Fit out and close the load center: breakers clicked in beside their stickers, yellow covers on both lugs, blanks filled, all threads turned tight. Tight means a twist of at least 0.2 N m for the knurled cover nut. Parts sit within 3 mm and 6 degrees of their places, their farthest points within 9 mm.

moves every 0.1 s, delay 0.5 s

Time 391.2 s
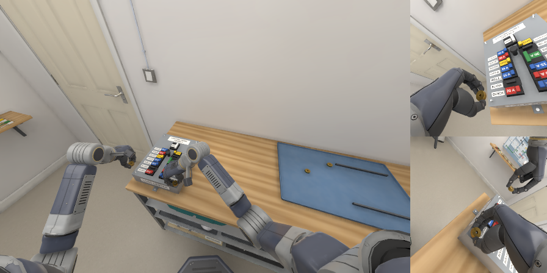C544 R468649325499600500401499511015t510531623i524561625m507562625r490543556l478542551e544629274 L415634341500600500505500400018t514469624i524437625m506436626r490457556l478458551e406623248 E497543

hold
R500499496500502499500
R500499496500509499500
R500499496500516500500
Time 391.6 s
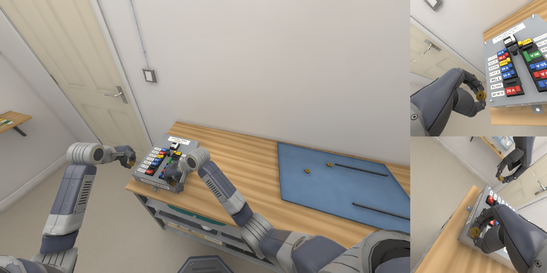C544 R468649325499600500405499532013t509532623i525562625m506559624r490543556l478542551e544631271 L415634341500600500505500400018t514469624i524437625m506437625r490457556l478458551e406623248 E497543

R499499493499519500500i497483493m500496498
R499499492500518500500m500499499
R498499492500511500500i498482493m500502501
hold
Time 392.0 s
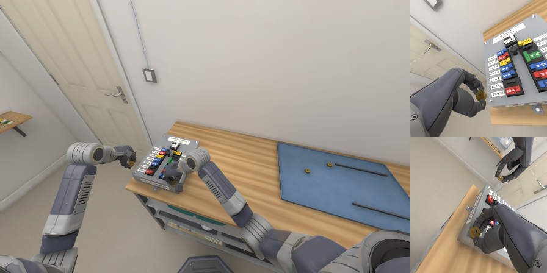C544 R468649326500600500406500534013t510532623i524563625m506558623r490543556l478542551e544631270 L415634340500600500505500400017t514469624i524437625m505437625r490457556l478458551e406623248 E497543

hold
R497499492499500500500
Rt507519493i498487496m500497499
hold
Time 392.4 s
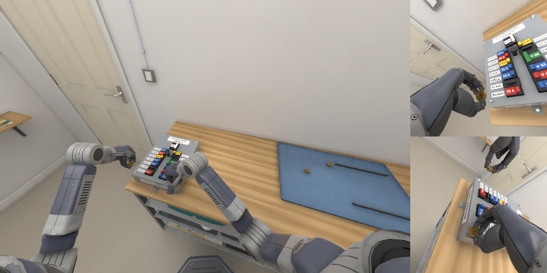C544 R468649326500600501418499558009t511535622i523564625m505553621r490543556l478542551e544632267 L415634340500600500505500400017t514469624i524437625m505437625r490457556l478458551e406623248 E497543

R500499498500500500500t507521492i497485495m500494498
Lt500489497
hold
Rt509519493i497484495
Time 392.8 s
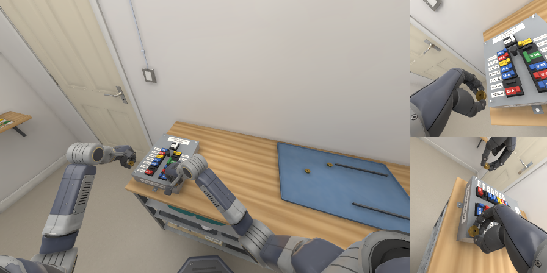C544 R468649326499600500420499559009t511535622i524564625m505554622r490543556l478542551e543633266 L415634340500600500505500400017t514469624i524437625m505437625r490457556l478458551e406623248 E497543

R501499499500500500500
hold
hold
Ri497483495
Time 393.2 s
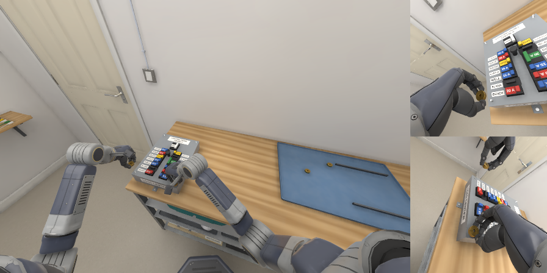C544 R469649327499600501420499560003t508539621i524564625m505550621r490543556l478542551e544633267 L415634341500600500505500400017t514469624i524437625m505437625r490457556l478458551e406623249 E497543

R501499499t509516493m500499500
Ri497482495
hold
Rm499500500
